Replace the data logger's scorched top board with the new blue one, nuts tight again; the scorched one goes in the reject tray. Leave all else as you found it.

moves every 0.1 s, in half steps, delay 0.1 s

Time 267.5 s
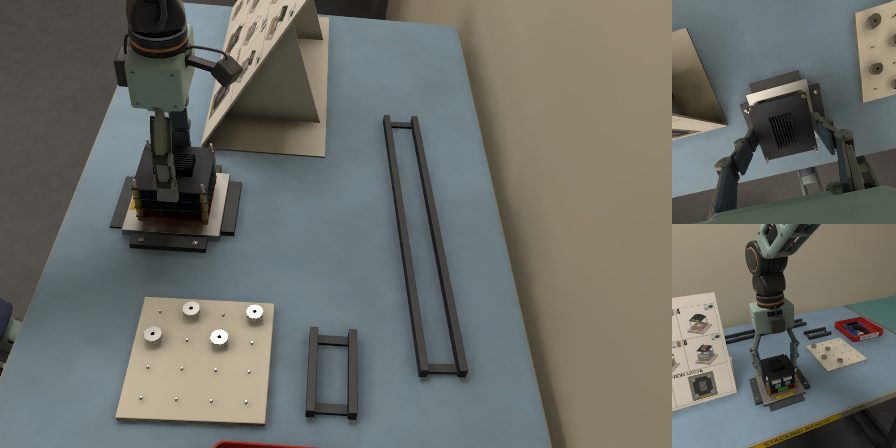C547 R459648411500600500497500400088e385537390

hold
hold
hold
hold
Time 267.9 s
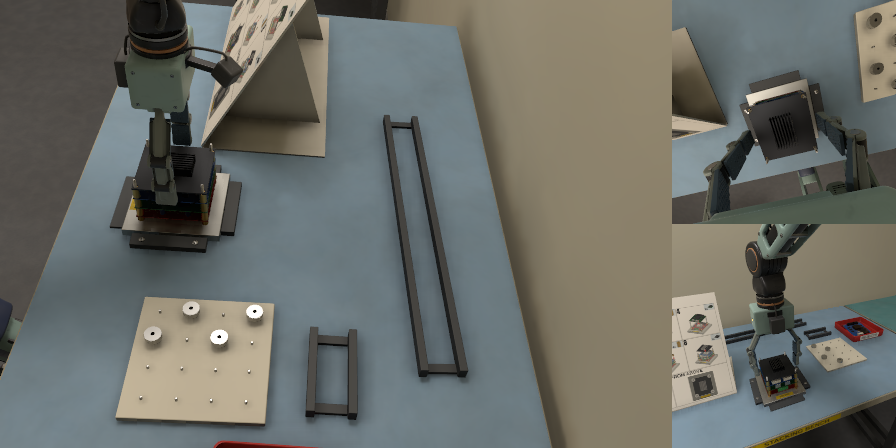C547 R459648411500600500497500400106e385537390

R500494500
R500484500
R500474500
R500468500
R503464490500490500460
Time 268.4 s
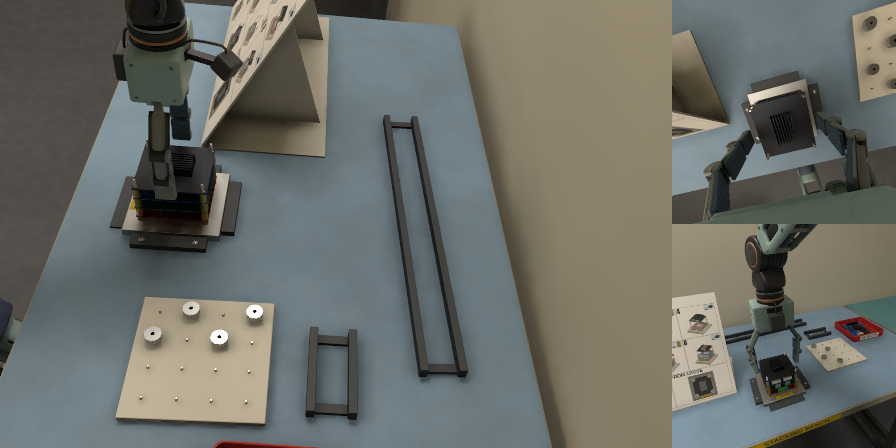C547 R459645411500600500497500400106e384536389

R508464471500468500460
R513474444500442500460
R519488423500420500460
R521498410499406502460
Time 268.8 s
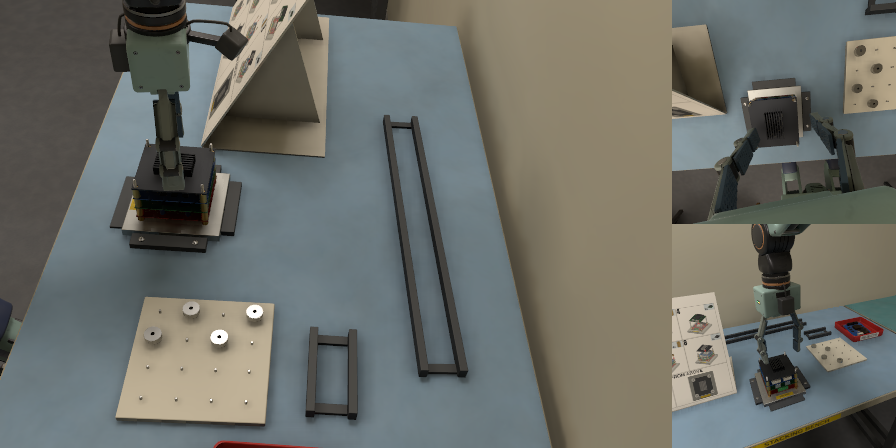C547 R461638405500600500522500402082e381535386

R521500408499402502460
R521500408500400500500
R521500408498400499500
R522506413498400499500
